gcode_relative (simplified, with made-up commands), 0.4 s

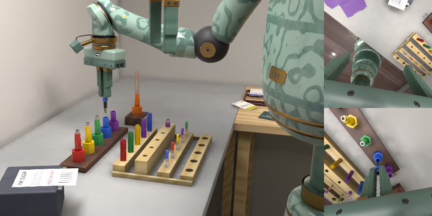R 411 -472 944, 0 0 -100, 66 -75 0, 8. L 346 -42 1139, 0 0 -100, 0 -100 0, 110. Base. Camera 506 709 1238, -20 -94 -28, -98 21 2

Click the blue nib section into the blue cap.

T1 G91 G1 X0.3 Y-0.1 Z-20.3 A0.0 B0.0 C0.0 S6.0
